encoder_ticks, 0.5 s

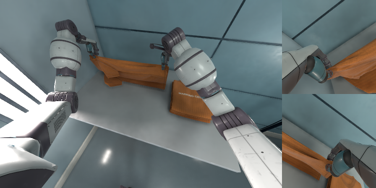R joints 84 12 -47 92 24 -97 46, 834 48 225, 0 0 -100, 100 2 0, 1, tips 23 51 151, 30 73 154, 6 71 153. L joints 71 34 11 74 31 -90 -18, 834 624 224, 0 1 -100, -100 0 0, 2, tips 24 -50 151, 30 -73 154, 6 -72 153. Torso joints 450. Base. Head 17 49. Camera 206 23 623, 63 20 -75, 30 -96 0
3003,2188,1512,3094,2320,946,2573,1,23,51,151,30,73,154,6,71,153,2858,2440,2173,2887,2400,1023,1838,2,24,-50,151,30,-73,154,6,-72,153,450,0,0,2048,2244,2601

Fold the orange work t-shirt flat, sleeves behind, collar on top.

3008,2186,1514,3092,2320,945,2572,0,24,64,146,29,61,150,6,67,151,2865,2440,2171,2883,2399,1022,1838,0,23,-64,146,29,-62,150,6,-68,152,450,0,0,2048,2243,2601
